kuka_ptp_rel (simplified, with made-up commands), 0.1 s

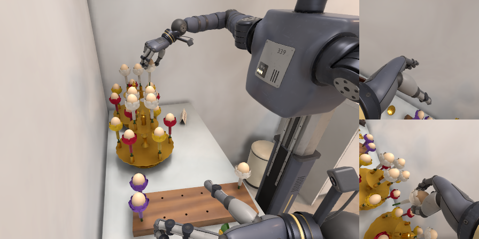R joints 80 108 -84 127 93 -29 -25, 435 -406 402, 40 -8 -91, 75 59 28, 46, tips 16 17 124, 23 77 125, 7 79 125, -10 41 59, -22 41 54. L joints -40 62 24 124 51 0 90, 479 322 407, 54 -83 -16, -84 -53 -10, 96, tips 15 12 123, 21 -106 124, 4 -106 125, -13 -107 122, -28 -104 102. Torso joints 825. Base. Camera 554 507 691, -24 -81 -53, -96 26 3

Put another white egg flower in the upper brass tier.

R: PTP_REL {A1 -0.64, A2 -1.78, A3 0.12, A4 -2.88, A5 -4.51, A6 0.01, A7 5.39}
R: GRIP(31.4)
L: PTP_REL {A1 0.10, A2 -0.02, A3 -0.10, A4 -0.02, A5 -0.02, A6 -0.02, A7 -0.02}
